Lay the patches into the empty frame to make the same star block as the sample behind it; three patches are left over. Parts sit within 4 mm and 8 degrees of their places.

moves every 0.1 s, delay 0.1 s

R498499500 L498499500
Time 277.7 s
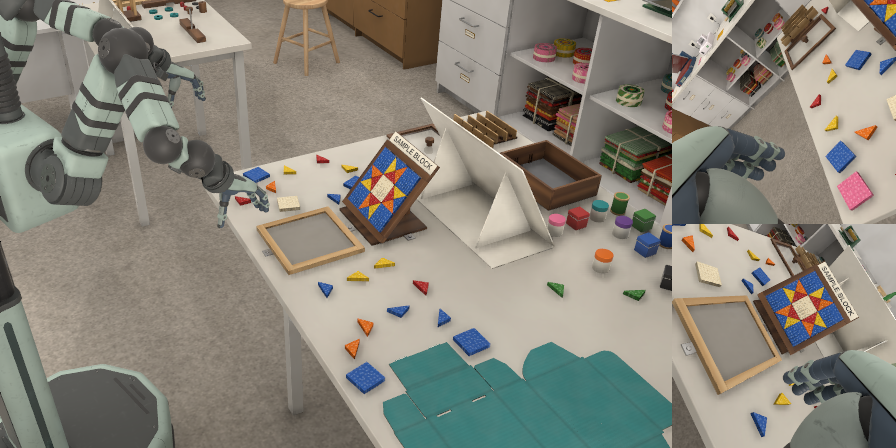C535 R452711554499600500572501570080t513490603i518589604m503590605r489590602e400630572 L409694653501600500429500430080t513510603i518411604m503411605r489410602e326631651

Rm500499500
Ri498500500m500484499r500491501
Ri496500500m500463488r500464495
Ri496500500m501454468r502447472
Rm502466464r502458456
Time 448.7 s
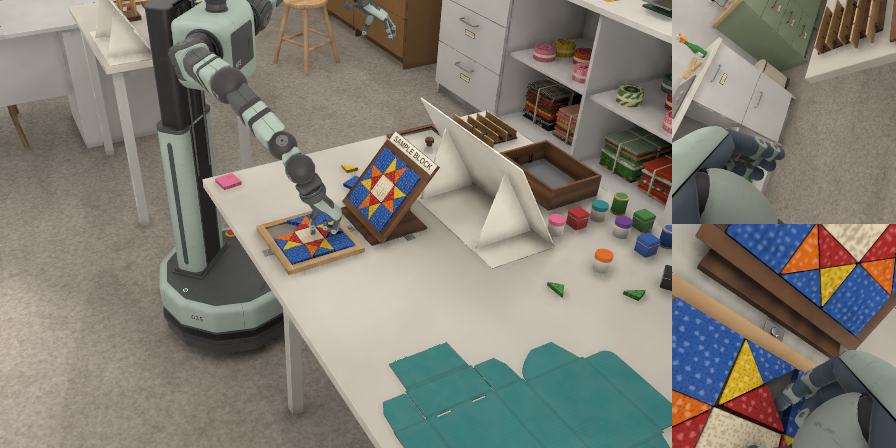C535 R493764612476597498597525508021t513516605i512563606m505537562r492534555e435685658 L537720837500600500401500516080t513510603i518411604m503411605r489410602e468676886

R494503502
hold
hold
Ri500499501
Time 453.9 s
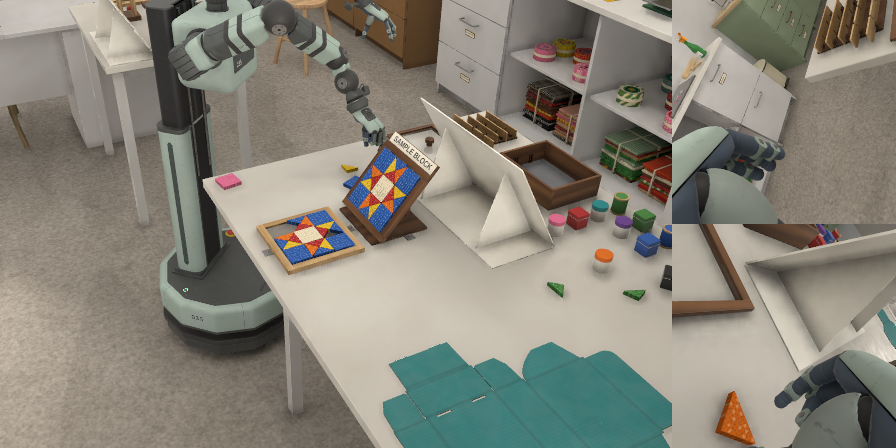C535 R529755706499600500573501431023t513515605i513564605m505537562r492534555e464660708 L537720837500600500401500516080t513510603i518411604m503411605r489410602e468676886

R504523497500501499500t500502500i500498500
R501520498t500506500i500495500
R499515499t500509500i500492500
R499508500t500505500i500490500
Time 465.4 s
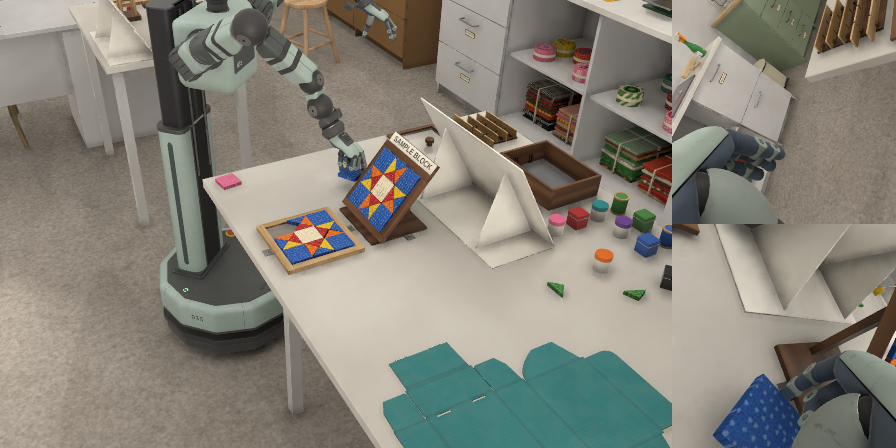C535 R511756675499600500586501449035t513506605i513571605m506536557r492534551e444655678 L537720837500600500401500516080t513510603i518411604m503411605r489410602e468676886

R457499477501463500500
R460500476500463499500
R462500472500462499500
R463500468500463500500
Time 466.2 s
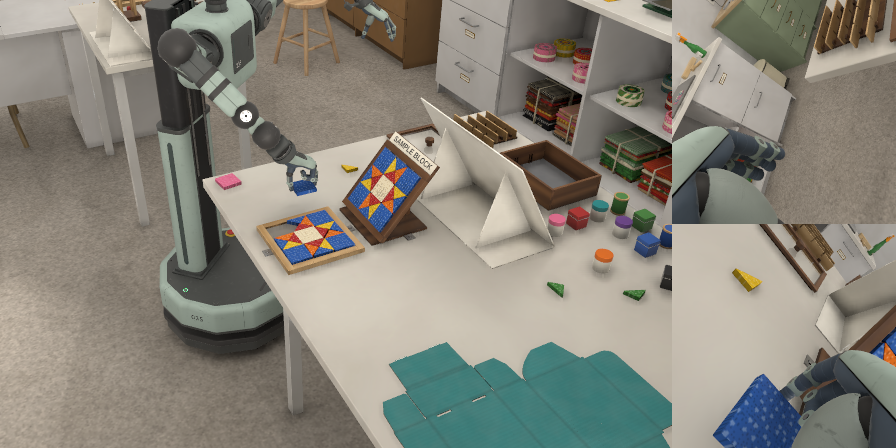C535 R476755648500600502590499544035t513506605i513571605m506537556r492535550e404662656 L537720837500600500401500516080t513510603i518411604m503411605r489410602e468676886

R478500448
R483501448
R487504453
R491508461
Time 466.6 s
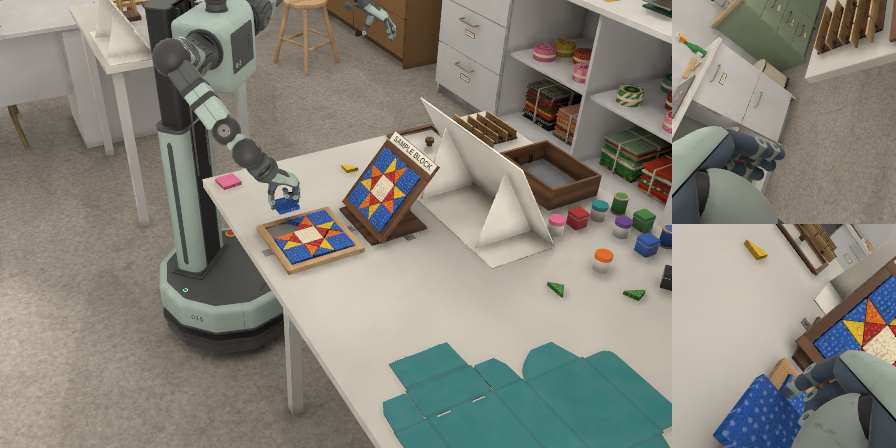C535 R468755629499600502589500546035t513506605i513571605m506537556r492535550e403667654 L537720837500600500401500516080t513510603i518411604m503411605r489410602e468676886

R494514477
R497517492
R499511500
R499504502
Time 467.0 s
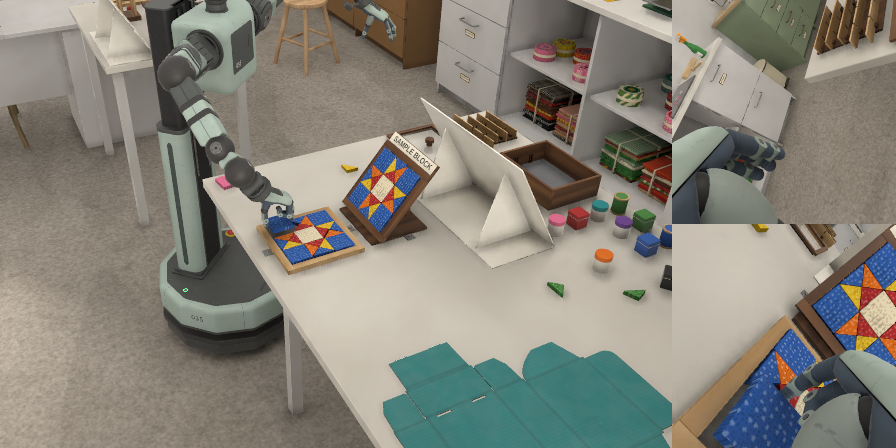C535 R465761618499600502589500546035t513506605i513571605m506537556r492535550e406675651 L537720836500600500401500516080t513510603i518411604m503411605r489410602e468676886

hold
hold
Rt502506500i500494500
hold
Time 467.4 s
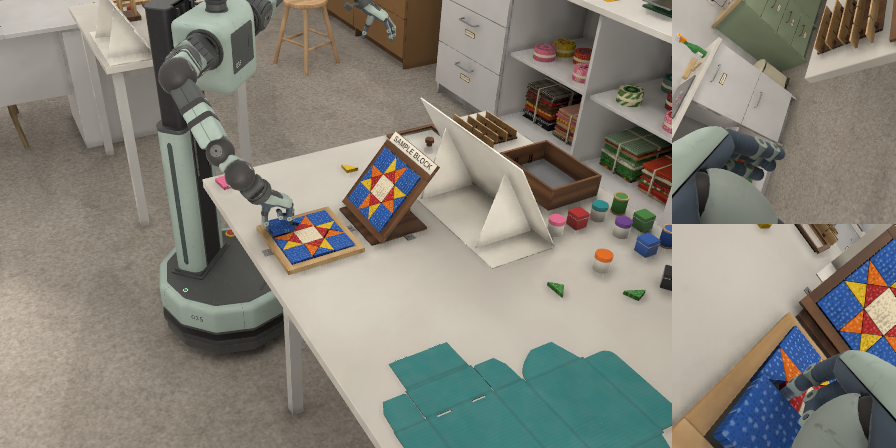C535 R465762618499600501589500546035t513506605i513571605m506537556r492535550e406676651 L537720837500600500401500516080t513510603i518411604m503411605r489410602e468676886

R500499502
R501498503
hold
R499499501t499506500
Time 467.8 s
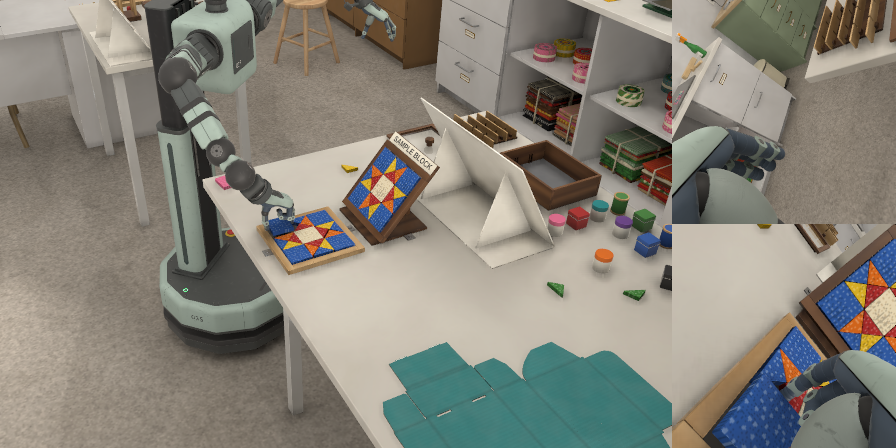C535 R466762619499600501589500546035t514506605i512571605m506537556r492535550e406676651 L537720837500600500401500516080t513510603i518411604m503411605r489410602e468676886

hold
hold
R499500500500499500500
R498501499500497500500
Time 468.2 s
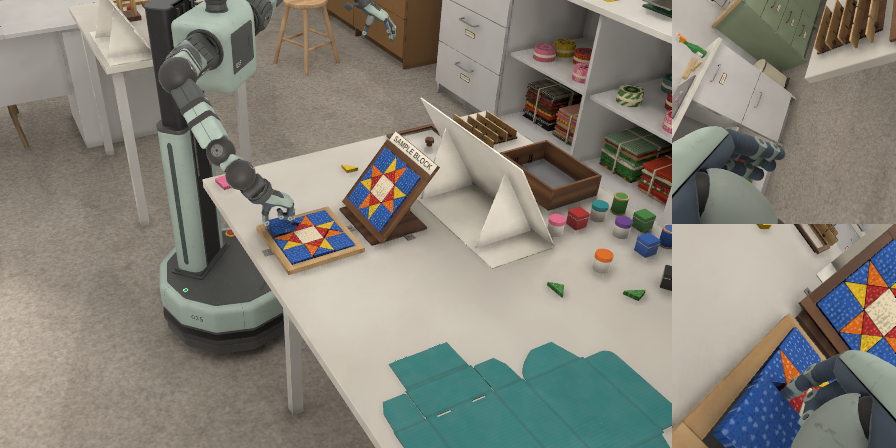C535 R466762619499600501589500546035t513506605i512571605m506537556r492535550e406676651 L537720837500600500401500516080t513510603i518411604m503411605r489410602e468676886

R498502500
R499502500
R499503501
R499504501
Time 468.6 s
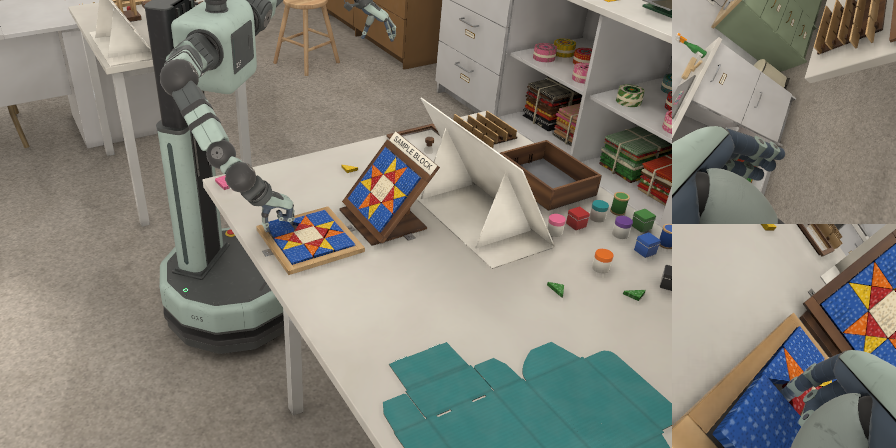C535 R465763618499600501588500548035t513506605i512571605m506537556r492535550e407677651 L537720837500600500401500516080t513510603i518411604m503411605r489410602e468676886

R499504501
hold
R499501501
hold
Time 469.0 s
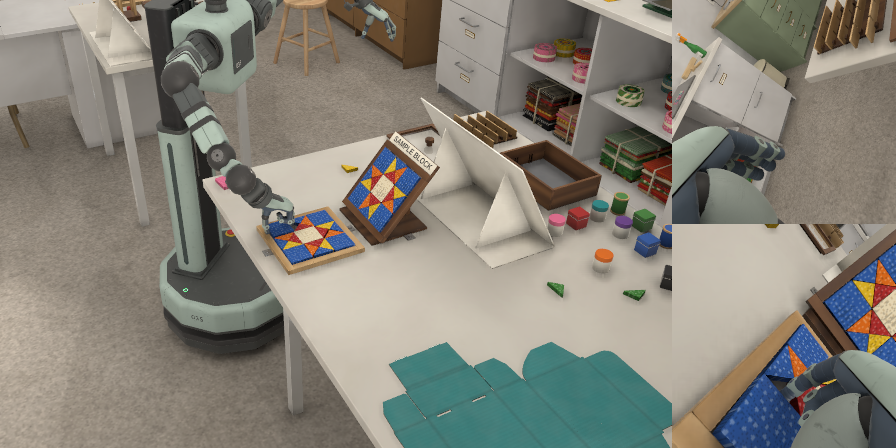C535 R465765618499600501588500548035t513506605i512571605m506537556r492535550e407678650 L537720837500600500401500516080t513510603i518411604m503411605r489410602e468676886

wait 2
Rt500503500i500497500
R498500500t500501500i500501500
Rt500499500
hold
Rt500498500i500501500
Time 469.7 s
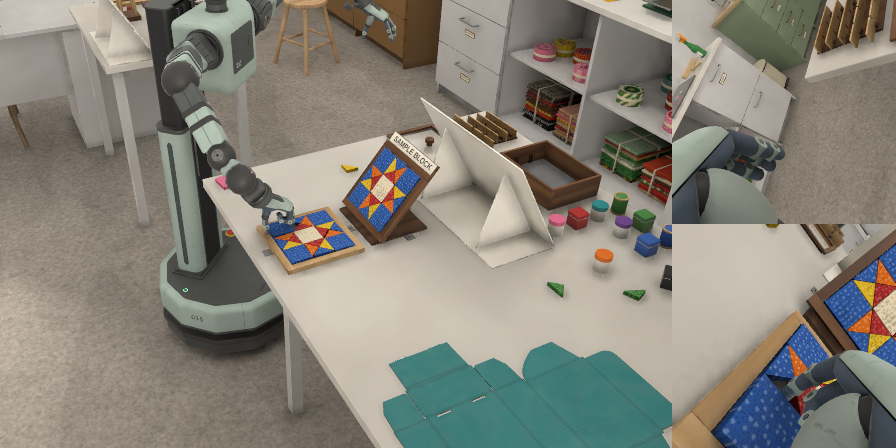C535 R465765618499600501588501548037t513506605i512573605m506537556r492535550e407678650 L537720837500600500401500516080t513510603i518411604m503411605r489410602e468676886

R499500501t500498500
Rt500493500i500505500
Rt500491500i500506500m500499503r500499503
Rt499491499m500499504r500499504
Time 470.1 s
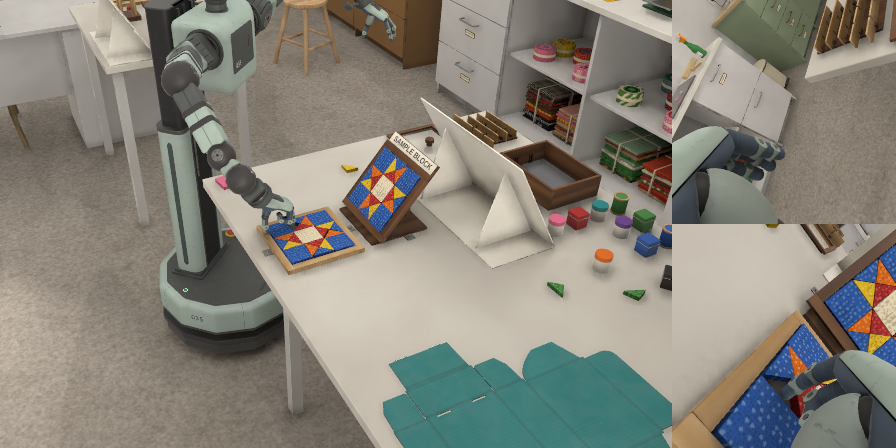C535 R465765618499600501588501548044t513500605i512577605m506537557r492534551e407678650 L537720837500600500401500516080t513510603i518411604m503411605r489410602e468676886

R499497501t499494499m500500505
R499486501r500500502
R501476503499503500500t500501500r500500502
R509474518499511500500t500504501
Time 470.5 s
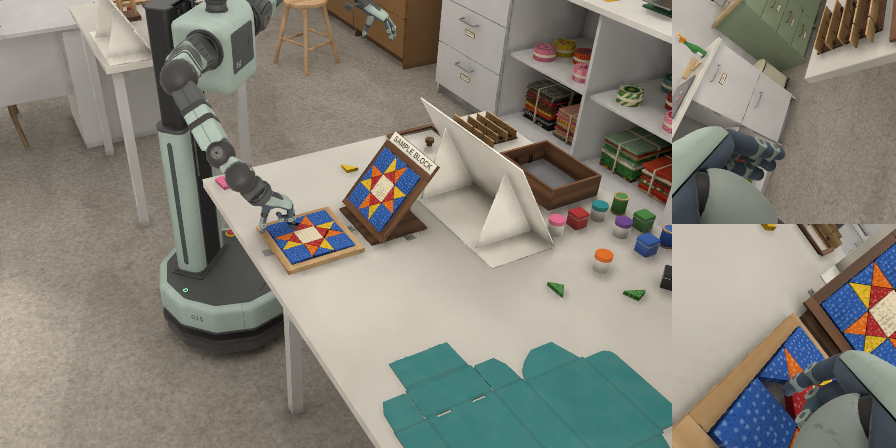C535 R465761618499600501588500547051t512495604i512579605m506537561r492534554e407677651 L537720836500600500401500516080t513510603i518411604m503411605r489410602e468676886

R517480534500520499500i500499500e483470509
R523488544500527499500t500506500i500495500e483476508
R525494548500531500500t500508500i500492500
R526497550500534500500t500510500i500490500
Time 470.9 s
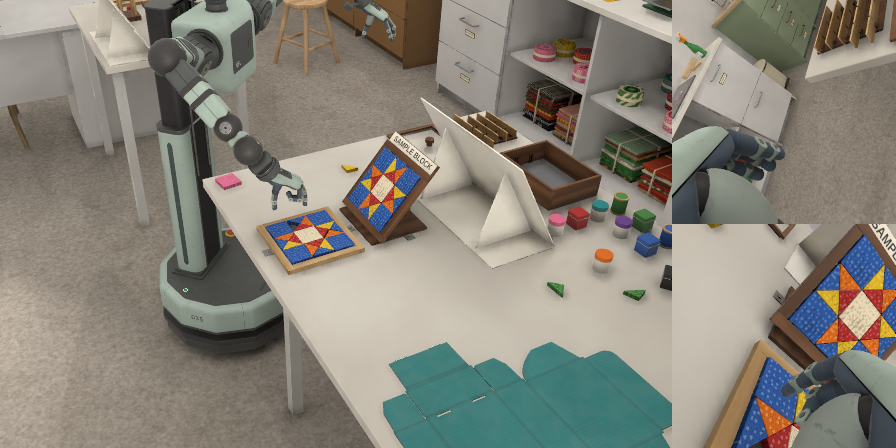C535 R473755633500600501598500517043t512501605i512576605m506537562r492534556e401666654 L537720837500600500401500516080t513510603i518411604m503411605r489410602e468676886

R526498549500536500500t500511500i500490500
R526498549500537500500t500510500i500495500
R525499548500536499500t500498500i500499500e551483519
R524499546500534499500t501502500i501494500m500500499r500500499e561486525
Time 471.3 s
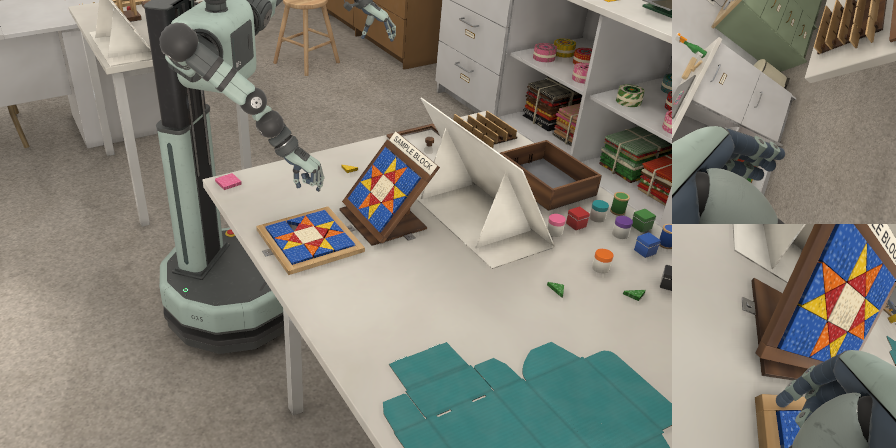C535 R486754655499600501591501459027t512512605i512566605m506537562r492534556e414656661 L537720837500600500401500516080t513510603i518411604m503411605r489410602e468676886

R523499543500533499500t500499500i500498500m500500501r499500500e569487537
R524499544500534499500t500504500r499500500e575489551
R525499546500535499500r500500501
R526499547500535499500
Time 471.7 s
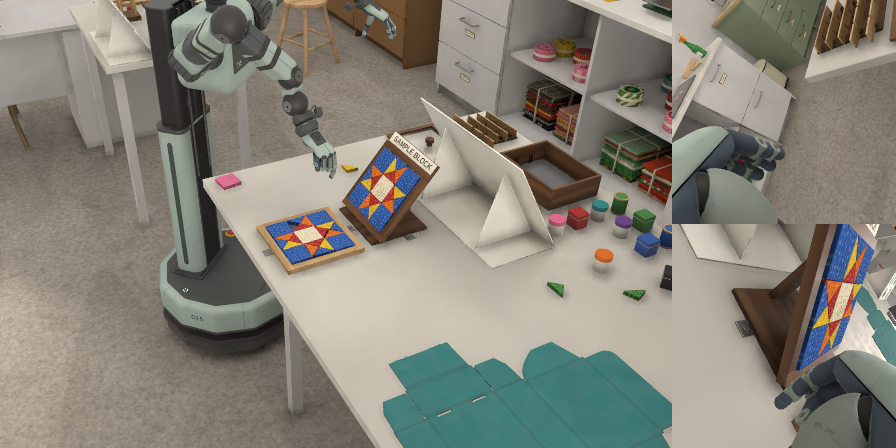C535 R495754671500600500566500425025t513513605i512564605m506537562r491534555e436652674 L537720837500600500401500516080t513510603i518411604m503411605r489410602e468676886

R525499548500535500500
R523499545500532500500
R521499540500526500500
R516499532501520499500
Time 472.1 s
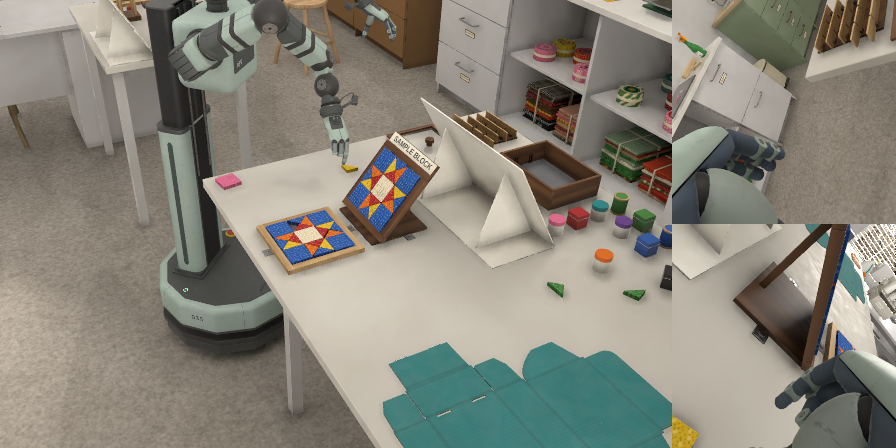C535 R506754691500600499524499403024t513514605i512564605m506537563r492534556e459656700 L537720837500600500401500516080t513510603i518411604m503411605r489410602e468676886

R512500524501514499500
R507500514500508500500
R502500506
R499499500500501500500
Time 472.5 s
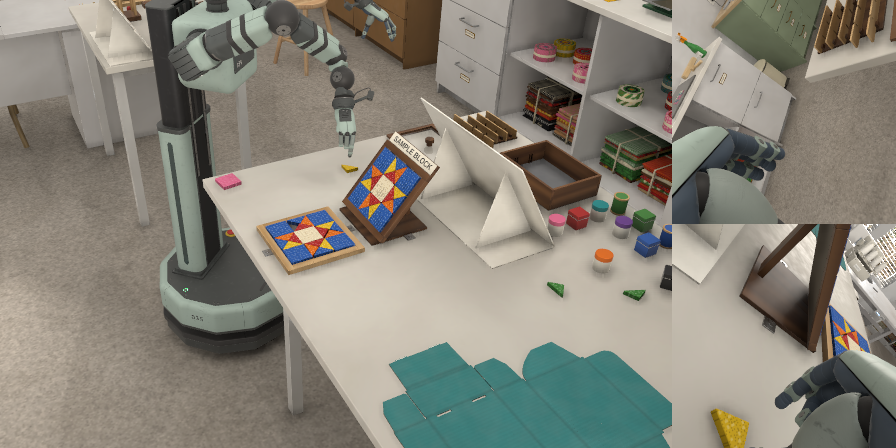C535 R512754700500600500506500400024t513514605i512564605m506537563r492534556e465661712 L537720837500600500401500516080t513510603i518411604m503411605r489410602e468676886

R498499499
hold
R499504498
R500513495
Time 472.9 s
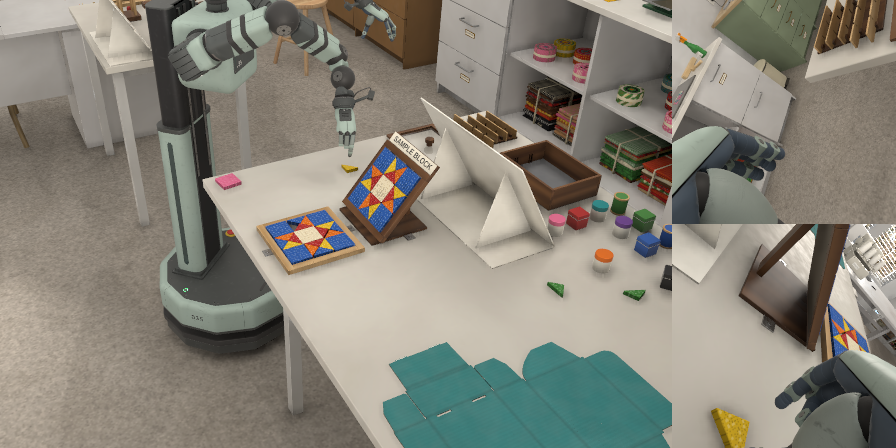C535 R511754700500600500506500400024t513514605i512564605m506537563r492534556e465661713 L537720837500600500401500516080t513510603i518411604m503411605r489410602e468676886

R500521494
R499524494i500499500
R499523496t500504500i500496500
R499519498t500508500i500492500
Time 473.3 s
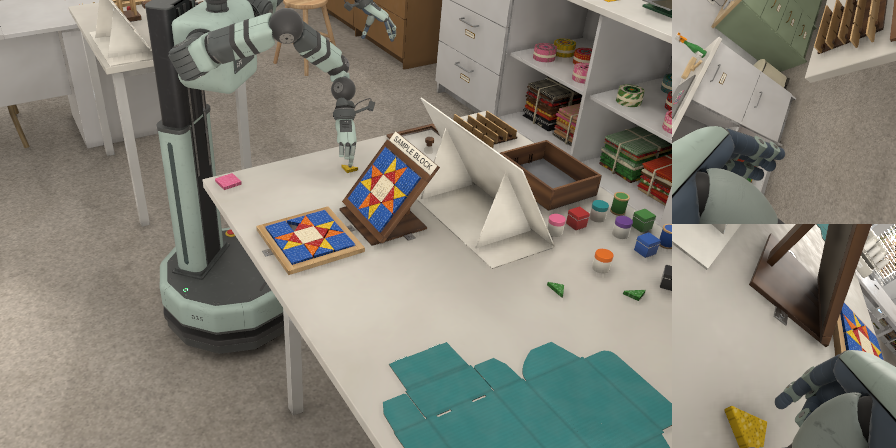C535 R512763698500600500506500400023t513514605i512564605m506537563r492534556e468667712 L537720837500600500401500516080t513510603i518411604m503411605r489410602e468676886

R499512499t500510500i501490500
R498505499t500505500i500494500
Rt500505500i500495500
Rt500502499i500497499r500500499
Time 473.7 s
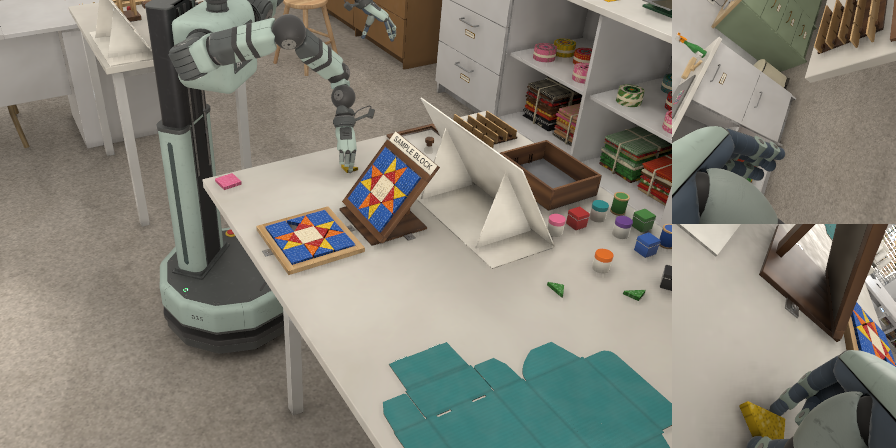C535 R512767698500600500506500400011t513523605i512555606m506537563r492534556e469671712 L537720837500600500401500516080t513510603i518411604m503411605r489410602e468676886

Rt500504498i501495498m500500498r500500498
R499500500t500506498i501494498m500500497r500500497
hold
R499492500m500500497r500500498
R498480499500498500500
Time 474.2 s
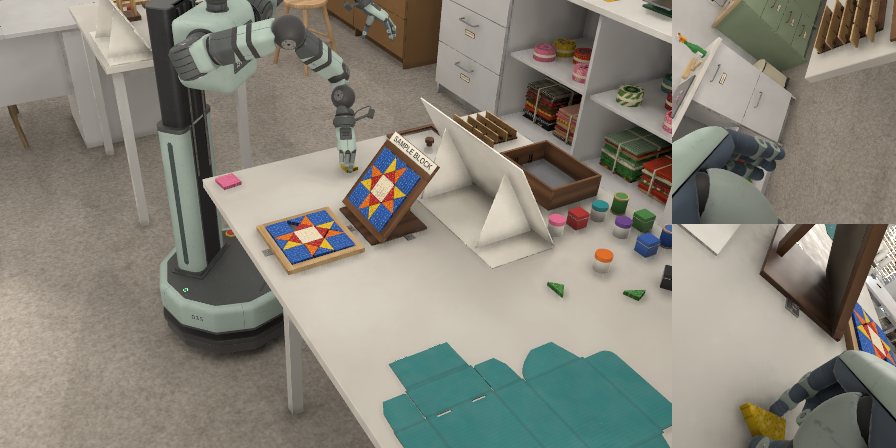C535 R512767698500600500506500400010t513523604i513554605m506537560r492534553e469670712 L537720837500600500401500516080t513510603i518411604m503411605r489410602e468676886

R494471490500491500500
R488470477500481499500r500501499
R482478464500472499500
R478489458501466500500
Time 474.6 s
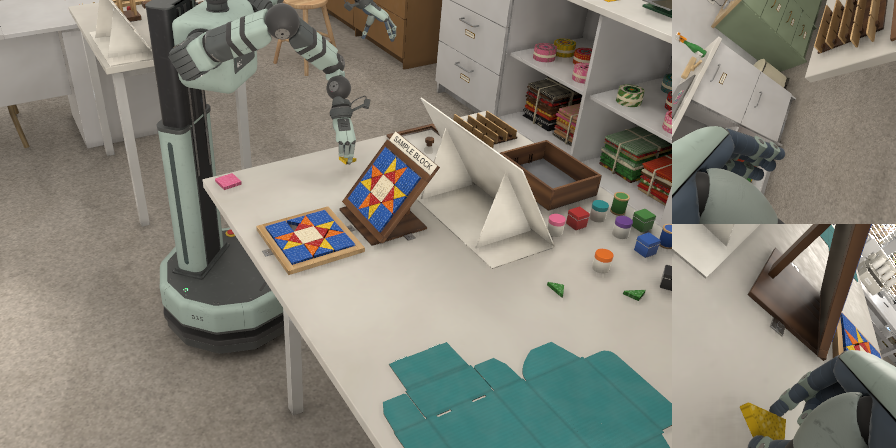C535 R509756692500600499525499403010t513523604i513554605m506537558r492534552e460657702 L537720837500600500401500516080t513510603i518411604m503411605r489410602e468676886

R477497457500464500500
R478499459500463500500t501507499i501494499m500500499r500500499
R479499461500463500500i501493499
R480499462500464500500m500500498r500500499
